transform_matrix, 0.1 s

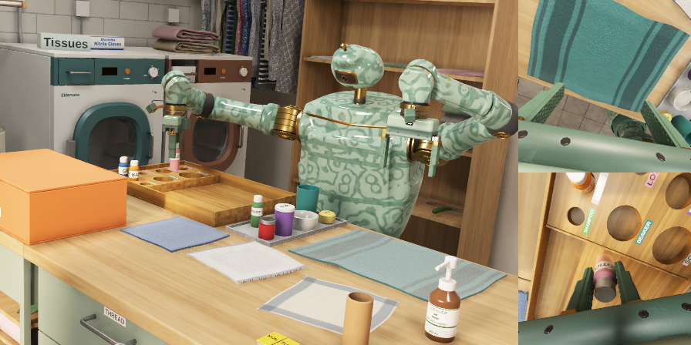R 428 -466 128, 0 2 -100, -92 -38 -1, 29. L 516 297 234, 1 1 -100, -4 -100 -1, 110. Base. Camera 2022 754 545, -85 -48 -22, -51 86 8
right matrix: 0.384 -0.923 0.004 0.428 -0.923 -0.384 0.017 -0.466 -0.015 -0.010 -1.000 0.128; gripper: 0.029
left matrix: 0.999 -0.040 0.011 0.516 -0.040 -0.999 0.005 0.297 0.011 -0.005 -1.000 0.234; gripper: 0.110
base: 0.000 0.000 0.000

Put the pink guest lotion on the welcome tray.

right matrix: 0.302 -0.953 0.006 0.419 -0.953 -0.302 0.007 -0.512 -0.005 -0.008 -1.000 0.128; gripper: 0.027
left matrix: 0.999 -0.040 0.011 0.516 -0.040 -0.999 0.006 0.297 0.011 -0.006 -1.000 0.234
